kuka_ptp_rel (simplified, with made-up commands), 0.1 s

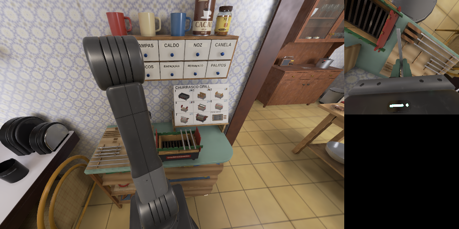R joints -13 26 97 0 56 -15, 484 33 216, 1 1 -100, -47 88 0, 7. Torso joints 494. Base. Camera -84 -20 749, 77 -18 -61, -23 -97 0

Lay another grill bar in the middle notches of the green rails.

PTP_REL {A1 2.88, A2 -1.03, A3 0.98, A4 -0.09, A5 0.04, A6 1.16}
GRIP(0.0)
